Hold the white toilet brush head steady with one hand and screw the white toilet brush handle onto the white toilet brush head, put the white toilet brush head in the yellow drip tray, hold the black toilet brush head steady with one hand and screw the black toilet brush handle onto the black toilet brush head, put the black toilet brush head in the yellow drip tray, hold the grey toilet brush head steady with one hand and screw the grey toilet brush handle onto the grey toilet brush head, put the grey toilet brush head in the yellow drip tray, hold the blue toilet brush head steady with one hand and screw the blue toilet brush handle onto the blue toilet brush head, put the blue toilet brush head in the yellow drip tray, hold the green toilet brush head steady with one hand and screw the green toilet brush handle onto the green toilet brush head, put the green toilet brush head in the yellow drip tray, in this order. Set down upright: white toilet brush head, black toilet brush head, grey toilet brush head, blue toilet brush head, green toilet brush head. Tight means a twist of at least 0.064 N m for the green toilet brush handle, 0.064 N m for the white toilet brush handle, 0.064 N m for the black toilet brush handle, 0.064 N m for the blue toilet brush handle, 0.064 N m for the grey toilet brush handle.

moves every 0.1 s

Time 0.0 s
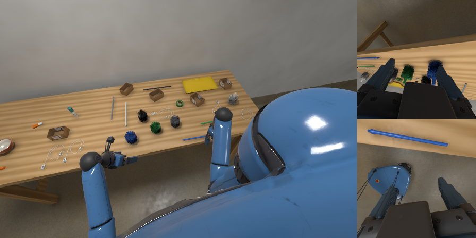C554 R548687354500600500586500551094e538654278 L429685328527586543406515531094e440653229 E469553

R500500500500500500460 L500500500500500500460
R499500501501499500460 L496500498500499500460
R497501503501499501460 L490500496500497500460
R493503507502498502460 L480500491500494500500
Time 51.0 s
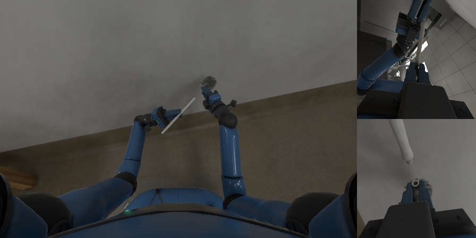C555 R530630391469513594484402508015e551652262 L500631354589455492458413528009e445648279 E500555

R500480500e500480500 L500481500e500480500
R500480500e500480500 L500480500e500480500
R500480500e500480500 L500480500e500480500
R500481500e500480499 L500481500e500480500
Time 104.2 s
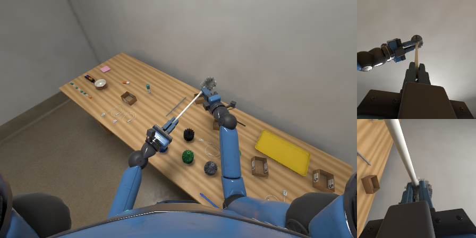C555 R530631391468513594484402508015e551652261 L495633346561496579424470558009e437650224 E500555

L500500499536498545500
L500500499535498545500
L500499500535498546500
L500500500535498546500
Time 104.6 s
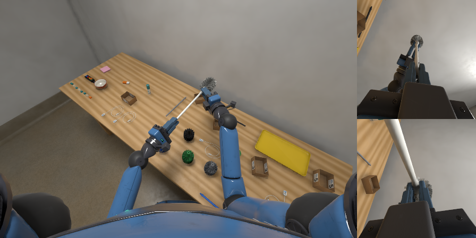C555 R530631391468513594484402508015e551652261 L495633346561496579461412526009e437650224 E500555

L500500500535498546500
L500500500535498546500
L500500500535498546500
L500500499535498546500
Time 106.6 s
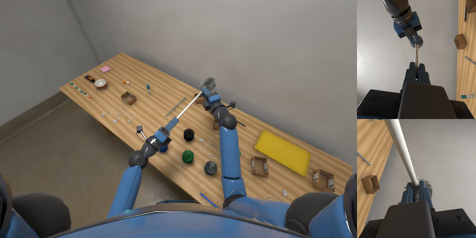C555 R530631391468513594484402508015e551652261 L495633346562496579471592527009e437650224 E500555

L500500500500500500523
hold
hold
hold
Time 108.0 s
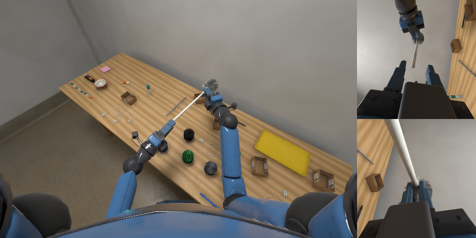C555 R534635392473517595492401515015e551652261 L490634340561497579483597517046e437648217 E500555

R536524508488514517500 L489501482489501485500
R546530509485519521500 L490500483487501483500
R552532507485522523500 L492500486485501480500
R554532503487525523500 L496500488483501478500
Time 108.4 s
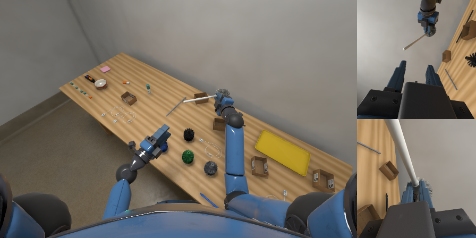C555 R555648396493532595531410532015e552652263 L486634333561497579512599495046e437645208 E500555

R555531500489526523500 L497500490482501477500
R556529497491527523500 L498500491481501475500
R557527493494529523500 L499500491481501475500
R557526489496530522500 L500500491481502475500
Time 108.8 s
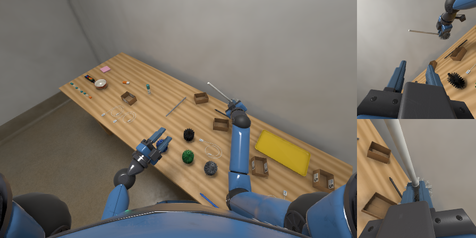C555 R580661394519545587572433519015e554651265 L485634329561496579547582467046e437642204 E500555

R557524486498531521500 L499501492480502475500
R557523483500532520500 L499500492480501475500
R556521480502533518500 L499500492481501475500
R555519477504534517500 L499500492481501475500
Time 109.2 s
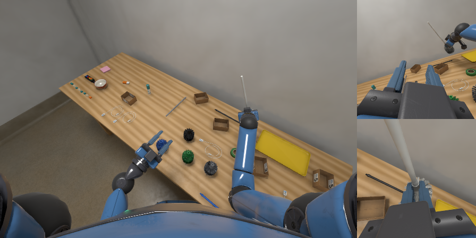C555 R602670387540553575588455484015e557651267 L484634325562496579569550448046e436640200 E500555

R555517473506535516500 L499500492480501476500
R554515470508535514500 L499500491481502475500
R553512468511536512500 L499499491481501475500
R551511466513535510500 L499499492480501475500
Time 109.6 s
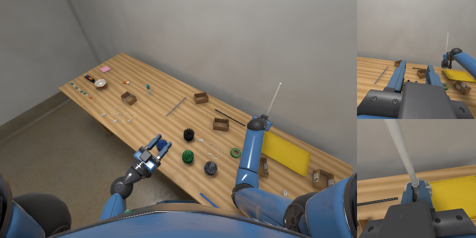C555 R629678373565556551569483430015e560650269 L484634321562496579579497438046e435637196 E500555

R546512468512531507500 L499499492480501475500
R539514472511527505500 L498499492481501475500
R531518482508519503500 L498500492481501475500
R523522491505510501500 L498499493481501475500
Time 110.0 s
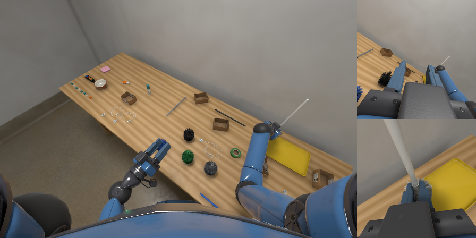C555 R645685363576555534541499409015e563649271 L483634318561496579567450445046e435635193 E500555

R515523497502504500500 L499499494482501477500
R510521500 L499499494483501479500
R506516501 L499499495486501482500
R502510500500500500500 L499499496489501486500
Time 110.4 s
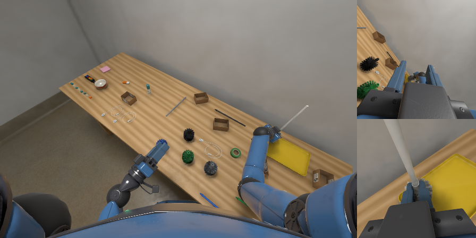C555 R649693362577554533539500408015e566648274 L483634316561497579548423459046e435633190 E500555

R500505500 L499500496493500491500
R500503500 L499500497496500494500
hold
hold
L500499500500500500500
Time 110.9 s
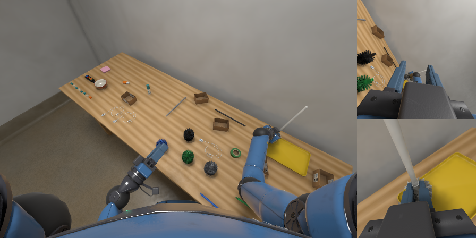C555 R650695362577554533539500408015e566648274 L482634314561496579540415465046e435632189 E500555

hold
L500500500
R499500500500500500526
hold
hold
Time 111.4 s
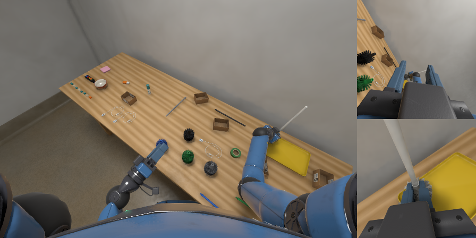C555 R649695363577554533539500408015e566648274 L482634315561496579540415465046e435632189 E500555

hold
hold
hold
hold
hold
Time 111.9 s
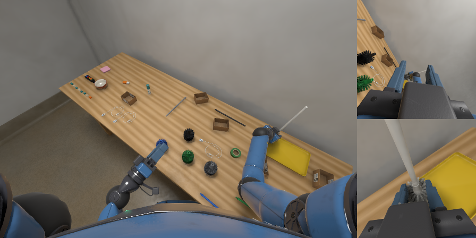C555 R649695363577554533539500408041e566648274 L482634315561496579540415465046e435632189 E500555

R497498498500500500495
R492496496
R486492494
R481488493499500500500
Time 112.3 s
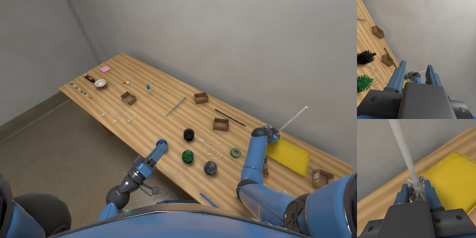C555 R647694361577555533539500408036e564649271 L482634314561496579540415465046e434632189 E500555

R481484496496500502500
R483480501492498505500
R488475511488494509500
R491471521484490513500
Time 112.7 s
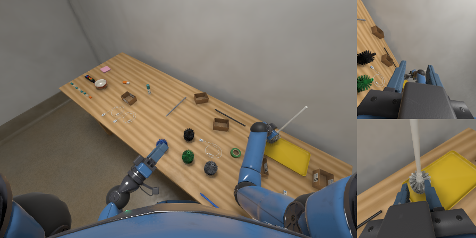C555 R638684362571564530544493410036e563649272 L483634315561496579540415465046e435632189 E500555

R489467527483484516500
R485463530484477517500
R482458529486473515500
R479456525489471513500
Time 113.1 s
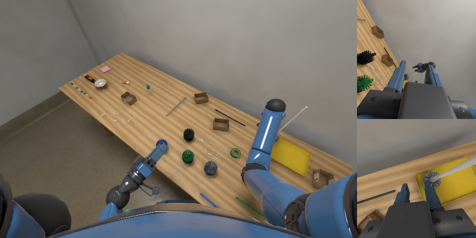C555 R632668374544584530572486432036e571641287 L482634314561496579540415465046e434632189 E500555

R479459520492472511500
R482464515494475508500
R488474509497482505500
R493484505499489503500
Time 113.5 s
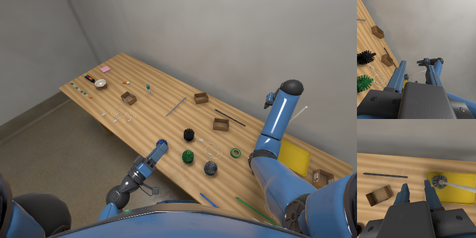C555 R624653381522591534593491464036e577634297 L482634315561496579540415465046e435632189 E500555

R497493502499495502500
hold
R500499500
hold
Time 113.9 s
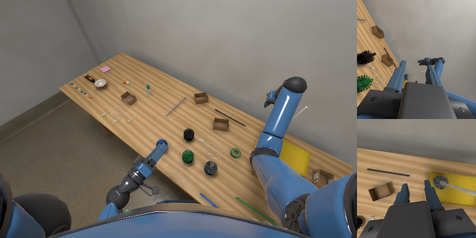C555 R623652381519592534594493468036e578633298 L482634315561496579540415465046e435632189 E500555

hold
R500500500
R500501500 L500501500
R500505500e500505500 L500504500e500505500
R500510500e500511500 L500509500e500511500
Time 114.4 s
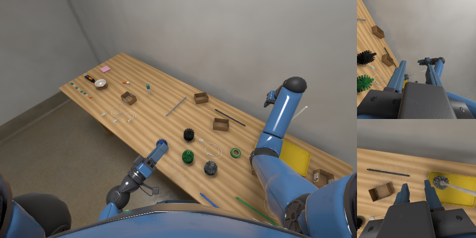C555 R623652381519592534594493468036e578633298 L482634315561496579540415465046e435632189 E500555

R500514500e500515500 L500514500e500515500
R500518500e500518500 L500518500e500518500
R500522500e499521499 L500523500e500520500
R500525500e499522498 L500525500e500521500
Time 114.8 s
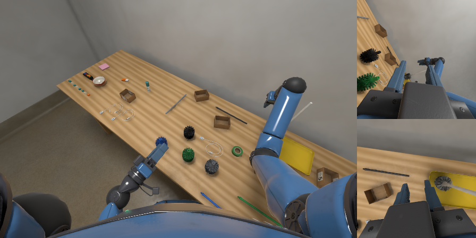C555 R623652381519592534594493468036e578633298 L482635315561496579540415465046e435632189 E500555

R500523500e499522499 L500523500e500520500
R500521500e500521499 L500521500e500520500
R500519500e500520500 L500520500e500520500
R500520500e500520500 L500520500e500520500
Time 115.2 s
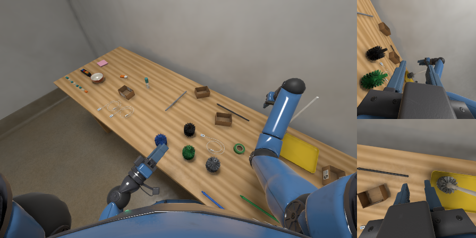C555 R623653381519592534594493468036e578633297 L483636315561496579540415465046e435632189 E500555

R500519500e500520500 L500519500e500520500
R500519500e500520500 L500519500e500520500
R500518500e500520500 L500519499e500520499
R500519499e500521500 L500520499e501520499
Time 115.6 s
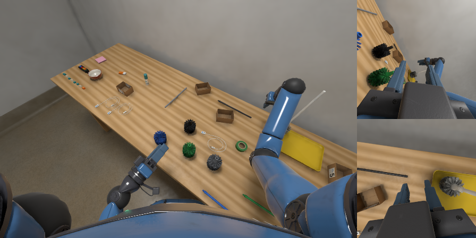C555 R623653381519592534594493468036e578633298 L483636315561496579540415465046e435632189 E500555

R500520499e500521499 L500520500e501520500
R500520500e500520500 L500519500e500520500
R500520500e500520500 L500519500e500520500
R500519500e500520500 L500520500e500520500
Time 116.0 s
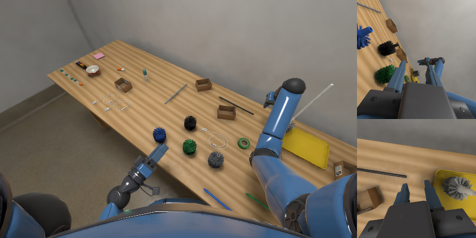C555 R623653381519592534594493468036e578633298 L483635315561496579540415465046e435632189 E500555

R500520500e500520500 L500521500e500520500
R500519500e500520500 L500520500e500520500
R500519500e500520500 L500519500e500520500
R500519500e500520500 L500519500e501520500
